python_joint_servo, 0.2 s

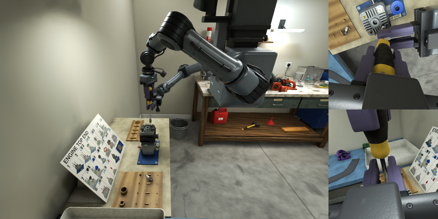R joints 47 57 -76 114 -2 25 57, 446 -29 337, 18 98 0, 98 -18 0, 17. L joints 125 4 -110 94 -71 34 148, 447 -28 414, 0 0 -100, -53 -85 0, 30. Torso joints 722. Base. Camera 354 832 772, 1 -89 -46, -100 -1 0
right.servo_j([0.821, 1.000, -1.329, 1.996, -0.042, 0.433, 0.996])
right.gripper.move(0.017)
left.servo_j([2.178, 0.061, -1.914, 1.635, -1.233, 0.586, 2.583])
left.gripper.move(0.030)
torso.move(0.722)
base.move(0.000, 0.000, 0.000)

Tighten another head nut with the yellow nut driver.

right.servo_j([0.816, 1.010, -1.329, 2.002, -0.039, 0.438, 0.994])
left.servo_j([2.165, 0.059, -1.893, 1.634, -1.253, 0.575, 2.865])
left.gripper.move(0.020)
